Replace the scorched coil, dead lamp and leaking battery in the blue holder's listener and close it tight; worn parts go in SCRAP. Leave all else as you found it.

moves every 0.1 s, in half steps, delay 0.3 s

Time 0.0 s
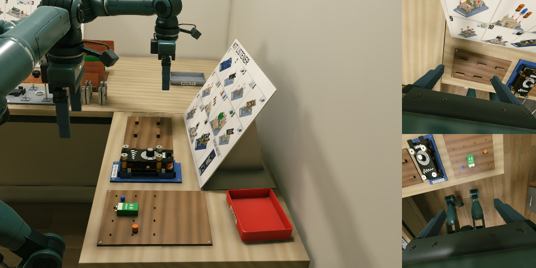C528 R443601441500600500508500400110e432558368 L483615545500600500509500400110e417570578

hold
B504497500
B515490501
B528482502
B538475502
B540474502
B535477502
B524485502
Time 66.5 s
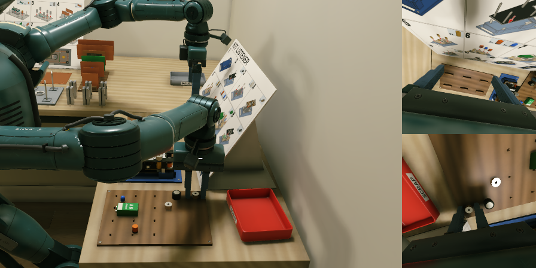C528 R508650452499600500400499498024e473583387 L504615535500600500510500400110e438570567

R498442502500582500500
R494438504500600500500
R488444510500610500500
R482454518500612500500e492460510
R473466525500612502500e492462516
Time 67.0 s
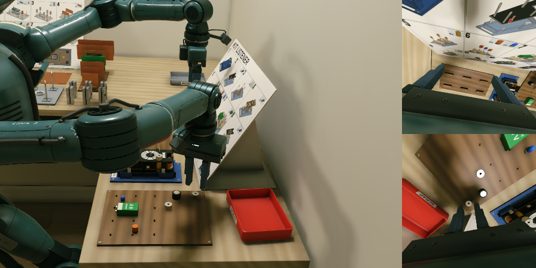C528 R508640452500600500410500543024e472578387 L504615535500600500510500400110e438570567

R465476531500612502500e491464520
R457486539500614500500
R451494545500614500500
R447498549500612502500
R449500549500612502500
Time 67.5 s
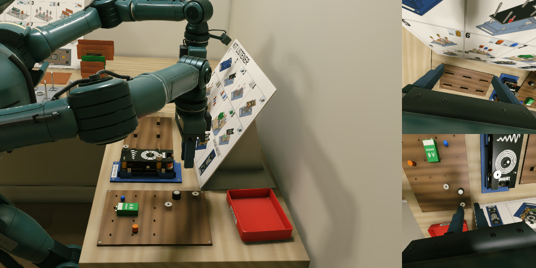C528 R501630458500600500489500599024e470568390 L504615535500600500510500400110e438570567

R451504545500612500500
R457510537500610500500
R471520523500592500500
R488526512502568500500
R498518504502538500500
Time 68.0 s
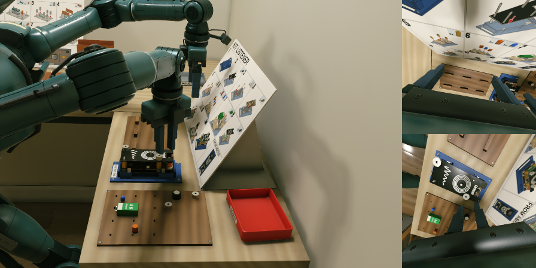C528 R488630470501600500580500560024e468561399 L504615535500600500510500400110e438570567

R500508500
hold
R500500500
R500502500
R500514500500496502500
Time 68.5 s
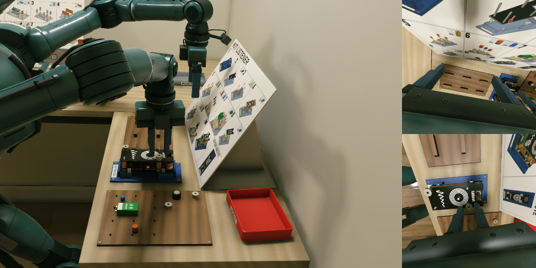C528 R485635473501600500597499522024e467559403 L504615535500600500510500400110e438570567

R498526500500486500476
R500520500500446500500
R498506500500404500500
R498504500500382500500
R498504500500378500500
R498504500500376500500e508522494
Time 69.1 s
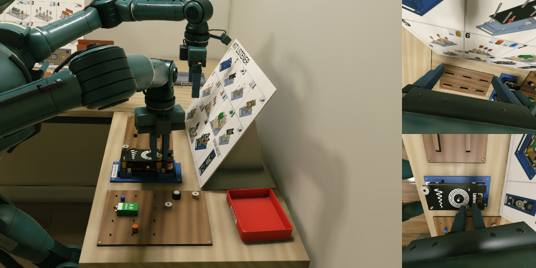C528 R485638473500600500592499539015e468561403 L504615535500600500510500400110e438570567

R498504500500378498500
R498504500500378498500
R498502500500378500500
R498504500500376500500
R498502500500376500500
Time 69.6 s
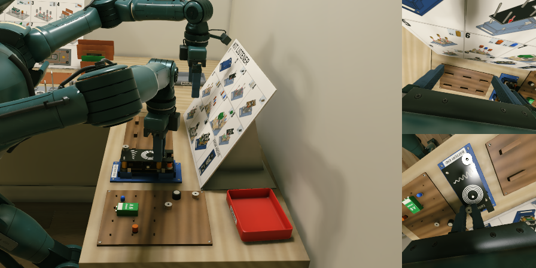C528 R485638473500600500508500600014e471567401 L504615535500600500510500400110e438570567

R498502500500376500500
R498502500500378500500e504516498
R498502500500378500500
R498502500500378500500
R498502498500376500500
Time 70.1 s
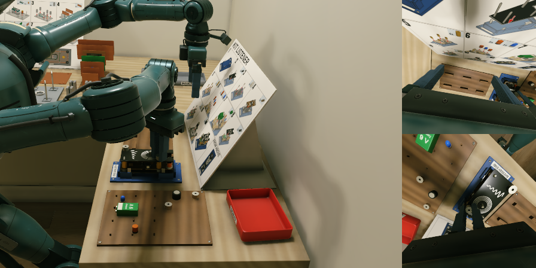C528 R485638473500600500414500551014e472573399 L504615535500600500510500400110e438570567

R498502498500376500500
R498502500500378500500e502510500
R498502500500378500500
R498502500500376498500
R498502498500376498500
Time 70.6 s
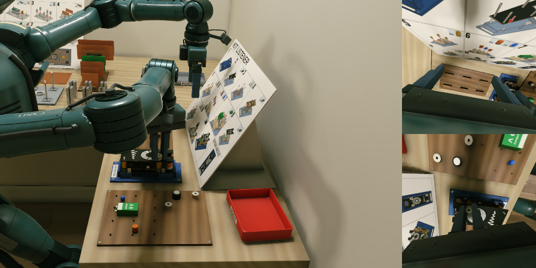C528 R485638473500600500417500445014e473577399 L504615535500600500510500400110e438570567

R498502498500378500500
R498502498498378500500
R498502498500378500500
R498502498500382500500e500502498
R498502498498402500500
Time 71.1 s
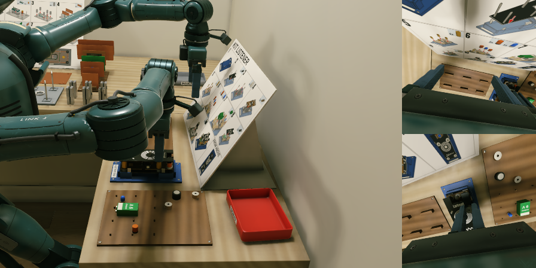C528 R485638473500600500502500400014e474580399 L504615535500600500510500400110e438570567

R498502498498438500510
R498502498500512500507
R498502500500580500500
R500500500500614500500
R500500500500622500500
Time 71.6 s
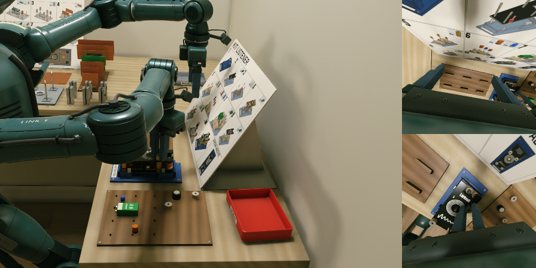C528 R485638473500600500587500450016e474582399 L504615535500600500510500400110e438570567

R502500500500622502500
R500500500500622502500
R500500500500622500500
R500500500500622500500e498484502
R500500500500622500500
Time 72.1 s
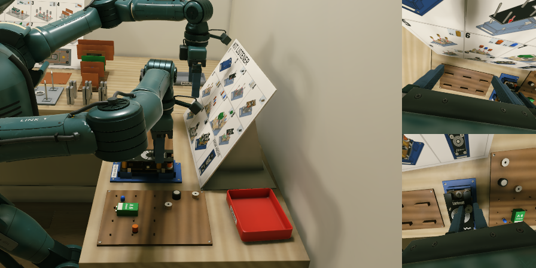C528 R485638473500600500511500401021e474580399 L504615535500600500510500400110e438570567

R500500500500622500500
R500500500500620502500
R500498500500620502500
R500500500500622500500
R500500500500622500500e494476500
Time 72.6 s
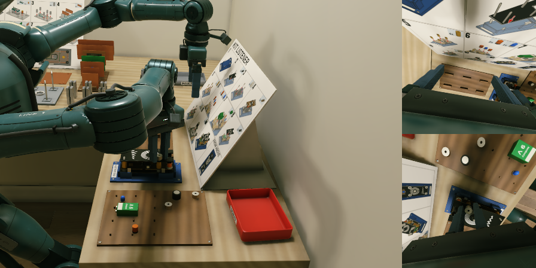C528 R485638473500600500422500438021e473577399 L504615535500600500510500400110e438570567

R500500502500622500500
R500500500500622500500
R500500500500622500500
R500498500500622500500
R500500500500622500500
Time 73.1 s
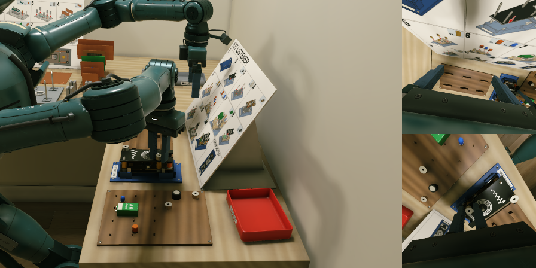C528 R485638473500600500415500553021e472572399 L504615535500600500510500400110e438570567

R500500500500620500500
R500500500500622502500
R500500500500620502500
R500500500500622500500e490472510
R500500500500618500500
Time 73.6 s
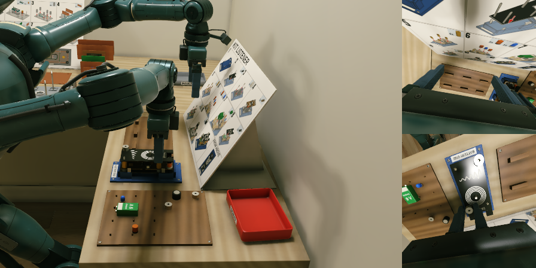C528 R485638473500600500510500599021e471568400 L504615535500600500510500400110e438570567

R500500500500596500500
R500500500500562500490
R500500500500488500500
R500500500500420500500
R498500500500386500500
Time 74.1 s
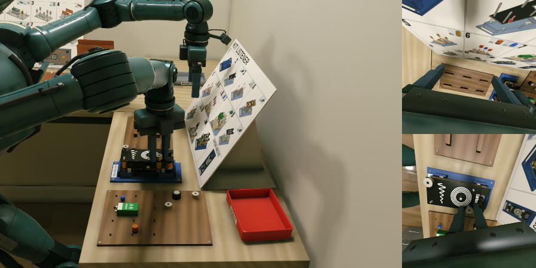C528 R485638473501600500591499541021e468562403 L504615535500600500510500400110e438570567

R498500500500378500500
R498500500500378500496
R498500500500378500505
R498500500500378500500
R498500500500376500500e504516496
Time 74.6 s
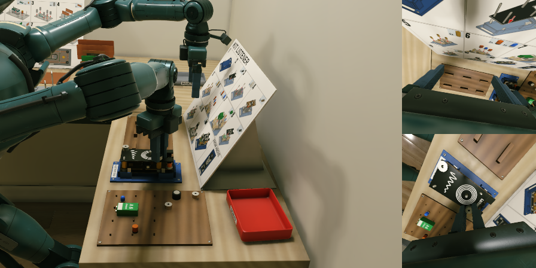C528 R485638473500600500550499587014e470566401 L504615535500600500510500400110e438570567

R498500500500378500500
R498500500500378500500
R498500500500378500500
R498500500500378500500
R498500500500380500500
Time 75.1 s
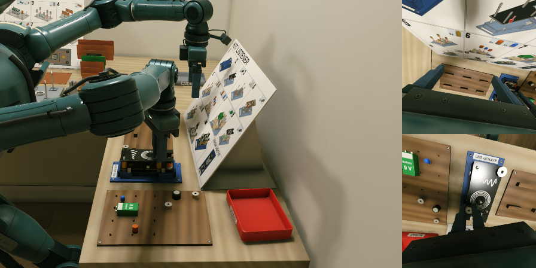C528 R485638473500600500444500583014e472571400 L504615535500600500510500400110e438571567

R498500500500378500500
R498500500500378500500e502510498
R498500500502378500500
R498500500500378500500
R498500500500378500500
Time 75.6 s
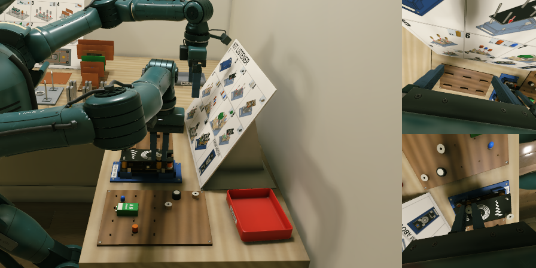C528 R485638473500600500401500486014e473576399 L504615535500600500510500400110e438570567

R498500500500378500500
R498500500500378500500
R498500500500378500500
R498500500500378500500e500502496
R498500500500378500500
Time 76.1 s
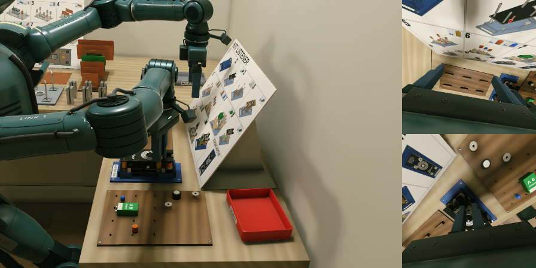C528 R485638473500600500469500405014e474580399 L504615535500600500510500400110e438570567

R498500500500382500500
R498500498500402500500
R498500498500430500500
R498500500500462500500
R498500500500486500500
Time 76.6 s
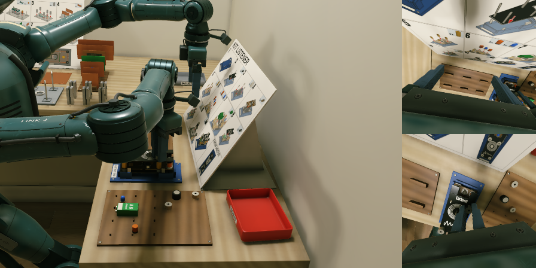C528 R485638473500600500564500423014e474581399 L504615535500600500510500400110e438570567

hold
hold
R498500498500550500510
R498500498500600500507
R500500500500622500500
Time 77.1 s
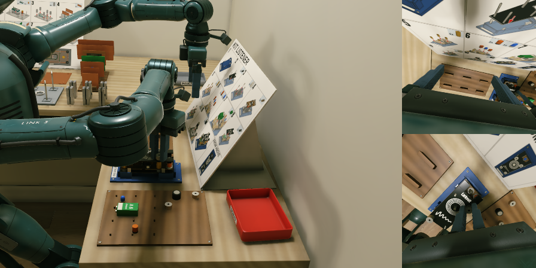C528 R485638473500600500590500457014e474582399 L504615535500600500510500400110e438570567

R500500500500622502500
R500500500500622502500e498486502
R502500500500624500500
R500500500500622500500
R500500500500622500500
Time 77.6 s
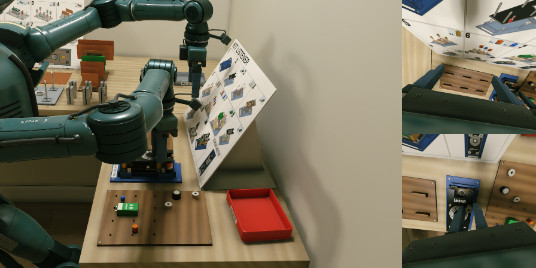C528 R485638473500600499533500406021e474581399 L504615535500600500510500400110e438570567

R500498500500622500500
R500500500500622500500
R500500500500620500500
R500500500500620500500e496480502
R500500502500622500500
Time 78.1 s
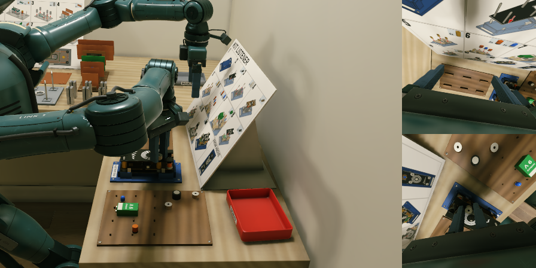C528 R485638473500600500429500430021e473578399 L504615535500600500510500400110e438570567

R500500500500622500500
R500500500500622500500
R500500500500622500500
R500500502502620500500
R500500500500622500500
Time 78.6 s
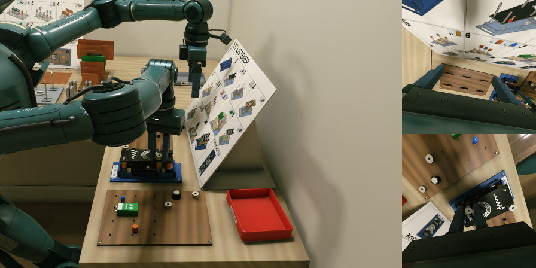C528 R485638473500600500406500533021e472574399 L504615535500600500510500400110e438570567

R500498500500622502500e492474502
R500500500500622502500
R500500500500622500500
R500500500500620500500
R500500500500620500500
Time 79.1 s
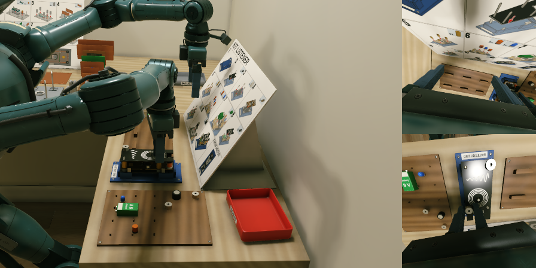C528 R485638473500600500488500599021e471569400 L504615535500600500510500400110e438570567

R500500500500618500500
R500500500500598500500
R500500500500562502490
R500500500500488500500
R500500500500420500500
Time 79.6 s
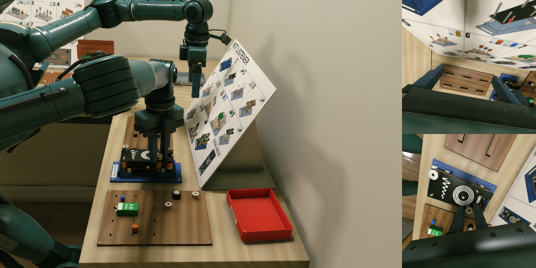C528 R485638473501600500583499555021e469563402 L504615535500600500510500400110e438570567

R498500500500386500500
R498500500500378500500
R500500500500376500495
R500500500500378500500
R500500500500380500500e504514494
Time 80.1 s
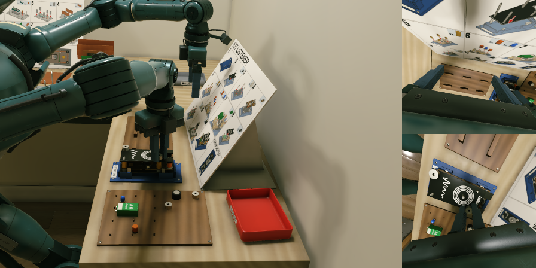C528 R485638473500600500568500573014e470565401 L504615535500600500510500400110e438570567

R500500500500378500500
R500500500500378498500
R500500500500378500500
R498500500500378500500
R498500500502378500500
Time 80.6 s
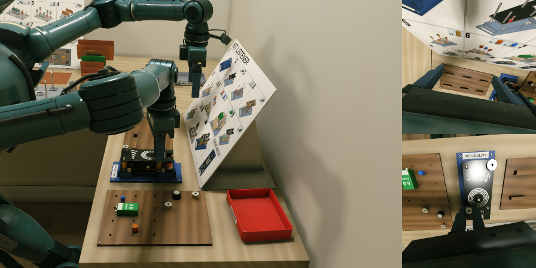C528 R485638473500600500464500593014e471570400 L504615535500600500510500400110e438570567

R498500500502378500500
R498500500500378500500
R498500500500378500500e502510500
R498500500500378500500
R498500500500378500500
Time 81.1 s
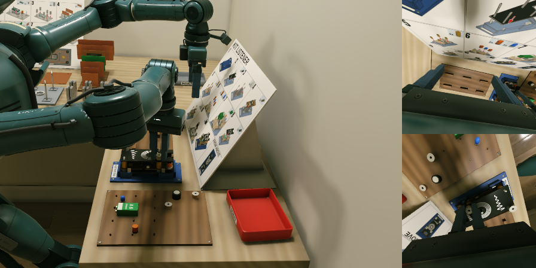C528 R485638473500600500400500508014e473576399 L504615535500600500510500400110e438570567

R498500500500378500500
R498500500500380500500
R498500500500380500500
R498500500500378500500
R498500500500378500500e500502498
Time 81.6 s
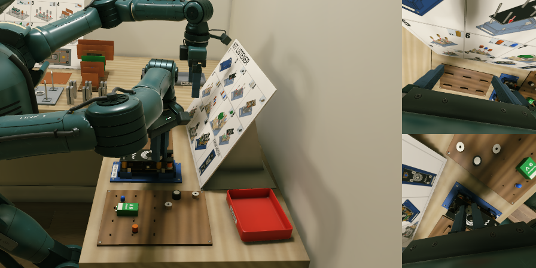C528 R485638473500600500440500420014e473579399 L504615535500600500510500400110e438570567

R498500500500378500500
R498500498500382500500
R498500498500402500500
R498500498500438500510
R498500498500512500507
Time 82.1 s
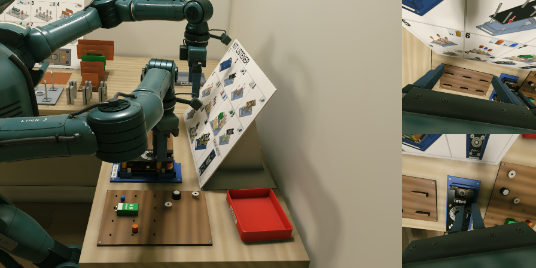C528 R485638473500600500555500416014e474581399 L504615535500600500510500400110e438570567

R498500500500580500500
R500500500500614500500
R500500500500622500500
R500500500500622502500
R500500500500622502500e498484502
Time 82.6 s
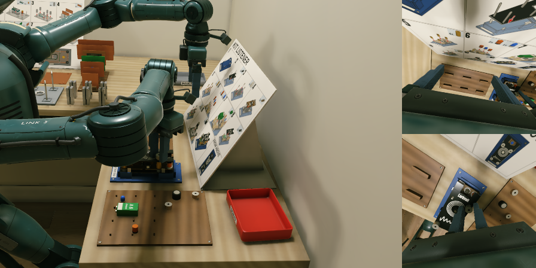C528 R485638473500600500570500429021e474582399 L504615535500600500510500400110e438570567

R500500500500622500500
R500500500500622500500
R500500500500620500500
R502498500500622500500
R500500500500622500500
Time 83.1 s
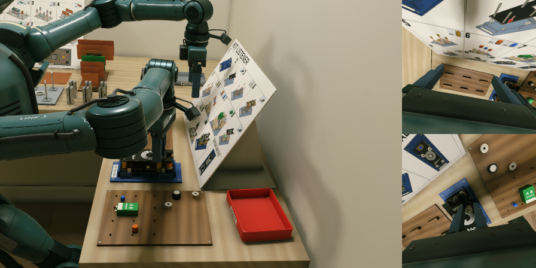C528 R485638473500600500466500406021e474579399 L504615535500600500510500400110e438570567

R500500500500622502500
R500500500500620502500e496482502
R500500500500622500500
R500500500500622500500
R500500500500622500500
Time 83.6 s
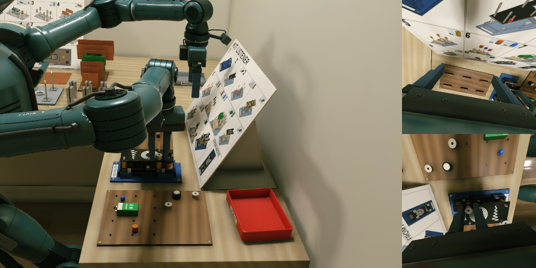C528 R485638473499600500401499488021e473576399 L504615535500600500510500400110e438570567

R500500502500622500500
R498500500500620500500
R500498500500620500500
R500500500500622500500e492474506
R500500500500622502500
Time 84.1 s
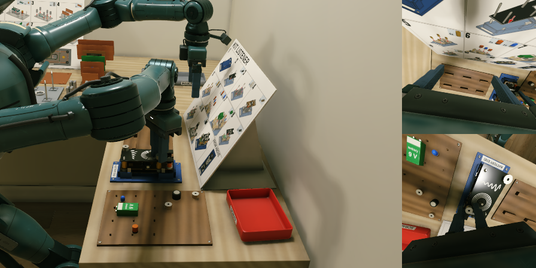C528 R485638473500600500446500584021e472572400 L504615535500600500510500400110e438570567

R500500500500622502500
R502500500500622500500
R500500500500618500500
R500498500500596500500
R500498500500570500500
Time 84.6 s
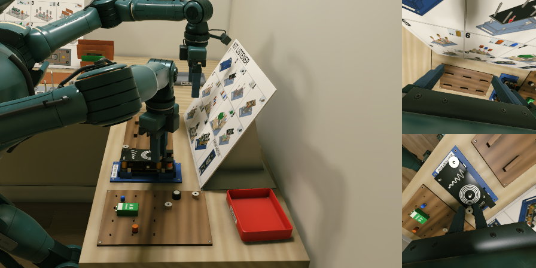C528 R485638473500600500552500586021e470566401 L504615535500600500510500400110e438570567

R500500500500538500500
hold
R500500500500502502500
hold
R500500500500500500500
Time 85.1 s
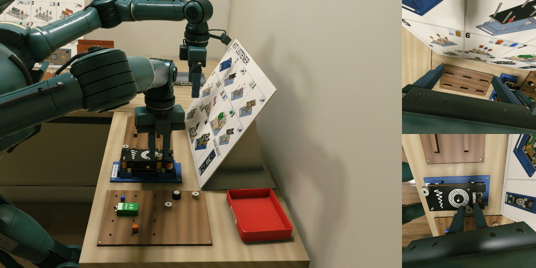C528 R485638473501600500596499527021e468562402 L504615535500600500510500400110e438570567

hold
R500500500500492500490
R500500500500450500500
R500500500500406500500
R498500500500384500500
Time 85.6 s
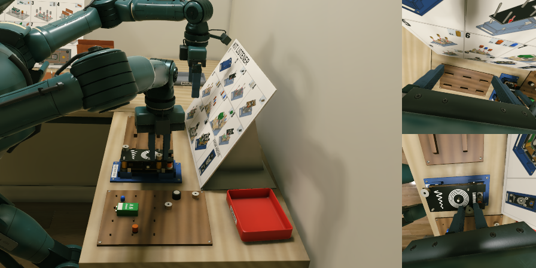C528 R485638473500600500597500525021e468562402 L504615535500600500510500400110e438570567

R498500500500378500500
R498500500500378500495
R498500500500378500500e506518496
R498500500500378500500
R498500500500376500500
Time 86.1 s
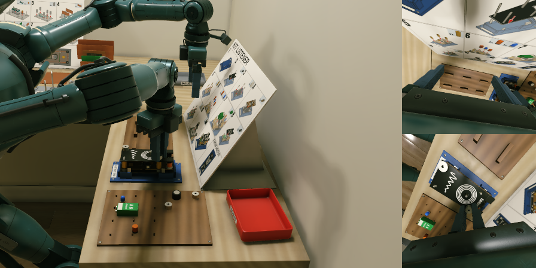C528 R485638473500600500560500580014e470567401 L504615535500600500510500400110e438570567

R498500500502378500500
R498500500502380500500
R498500500500378500500
R498500500500378500500e502510498
R498500500500378500500
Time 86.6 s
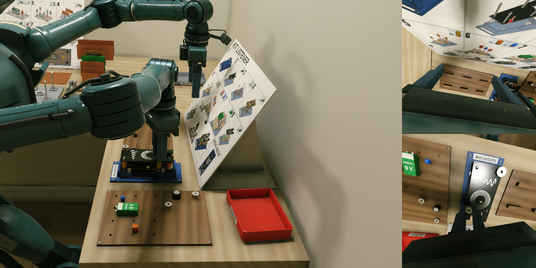C528 R485638473500600500454500589014e472572400 L504615535500600500510500400110e438570567

R498500500500378500500
R498500500500378500500
R498500500500378500500
R498500500502378500500
R498500500502378500500
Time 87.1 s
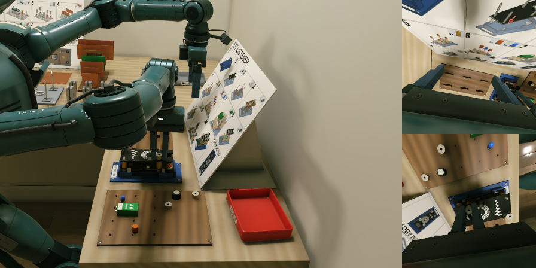C528 R485638473500600500401500486014e473576399 L504615535500600500510500400110e438570567

R498500500500378500500
R498500500500378500500e500502498
R498500500500380500500
R498500500500380500500
R498500498500378500500
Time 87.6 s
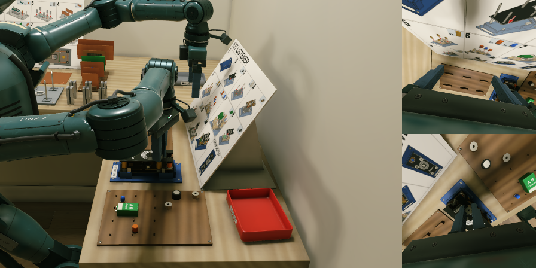C528 R485637473500600500470500405014e474580399 L504615535500600500510500400110e438570567

R498500498500382500500
R498500500500402500500
R498500500500436500510
R498500500500512500507
R500500500500582500500
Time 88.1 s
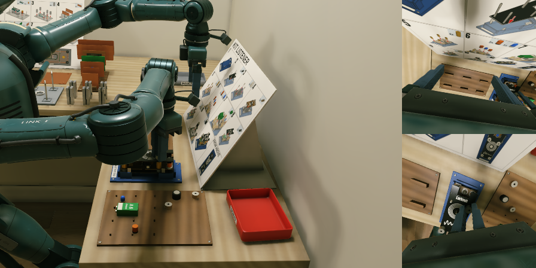C528 R485637473500600500571500430014e474582399 L504615535500600500510500400110e438570567

R502500498500616500500
R500500498500622500500
R500500500500620500500e498484502
R500500502500620500500
R500498502500622500500
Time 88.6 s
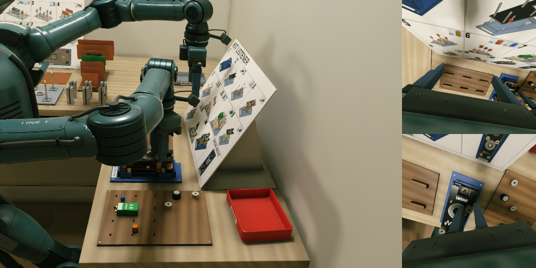C528 R485637473500600500552500415021e474582399 L504615535500600500510500400110e438570567

R500500500500622502500
R500500500500622502500
R500500500500622500500
R500500500500622500500
R500500500500622500500e496482500
